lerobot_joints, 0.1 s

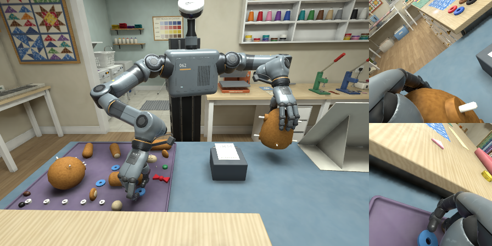R joints 34 63 -49 104 29 -78 89, 616 -335 32, 1 0 -100, 77 -63 1, 13, tips 17 25 108, 26 65 109, 6 45 65, -13 42 58. L joints 32 87 -33 136 59 -63 51, 522 223 173, 1 0 -100, -98 22 -1, 96, tips 17 8 123, 29 -103 124, 6 -105 125, -17 -99 122. Torso joints 626. Base. Camera 1068 -289 469, -88 21 -42, 24 97 -2
{"right_j1.pos": 34.0, "right_j2.pos": 63.5, "right_j3.pos": -49.0, "right_j4.pos": 104.2, "right_j5.pos": 29.2, "right_j6.pos": -78.0, "right_j7.pos": 89.1, "right_grip.pos": 14, "right_thumb_x.pos": 16.9, "right_thumb_y.pos": 25.3, "right_thumb_z.pos": 107.9, "right_index_x.pos": 25.5, "right_index_y.pos": 64.6, "right_index_z.pos": 109.4, "right_middle_x.pos": 5.6, "right_middle_y.pos": 45.1, "right_middle_z.pos": 64.8, "right_ring_x.pos": -13.5, "right_ring_y.pos": 42.0, "right_ring_z.pos": 57.5, "left_j1.pos": 31.7, "left_j2.pos": 86.6, "left_j3.pos": -32.7, "left_j4.pos": 135.9, "left_j5.pos": 59.4, "left_j6.pos": -63.0, "left_j7.pos": 51.1, "left_grip.pos": 100, "left_thumb_x.pos": 17.0, "left_thumb_y.pos": 8.5, "left_thumb_z.pos": 123.1, "left_index_x.pos": 28.7, "left_index_y.pos": -102.6, "left_index_z.pos": 124.1, "left_middle_x.pos": 5.6, "left_middle_y.pos": -105.3, "left_middle_z.pos": 124.9, "left_ring_x.pos": -17.2, "left_ring_y.pos": -98.5, "left_ring_z.pos": 122.0, "t1.pos": 625.6, "forward.pos": 0.0, "left.pos": 0.0, "turn_left.pos": 0.0}

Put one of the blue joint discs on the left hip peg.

{"right_j1.pos": 36.6, "right_j2.pos": 66.0, "right_j3.pos": -44.0, "right_j4.pos": 108.2, "right_j5.pos": 35.3, "right_j6.pos": -83.3, "right_j7.pos": 86.9, "right_grip.pos": 0, "right_thumb_x.pos": 17.9, "right_thumb_y.pos": 35.3, "right_thumb_z.pos": 103.8, "right_index_x.pos": 24.6, "right_index_y.pos": 53.2, "right_index_z.pos": 103.6, "right_middle_x.pos": 5.6, "right_middle_y.pos": 45.1, "right_middle_z.pos": 63.8, "right_ring_x.pos": -13.5, "right_ring_y.pos": 43.0, "right_ring_z.pos": 56.5, "left_j1.pos": 31.6, "left_j2.pos": 86.8, "left_j3.pos": -32.4, "left_j4.pos": 136.1, "left_j5.pos": 59.6, "left_j6.pos": -63.0, "left_j7.pos": 51.1, "left_grip.pos": 85, "left_thumb_x.pos": 20.0, "left_thumb_y.pos": -42.5, "left_thumb_z.pos": 123.1, "left_index_x.pos": 28.7, "left_index_y.pos": -70.6, "left_index_z.pos": 127.1, "left_middle_x.pos": 4.6, "left_middle_y.pos": -80.6, "left_middle_z.pos": 124.9, "left_ring_x.pos": -20.2, "left_ring_y.pos": -92.6, "left_ring_z.pos": 122.9, "t1.pos": 625.8, "forward.pos": 0.0, "left.pos": 0.0, "turn_left.pos": 0.0}
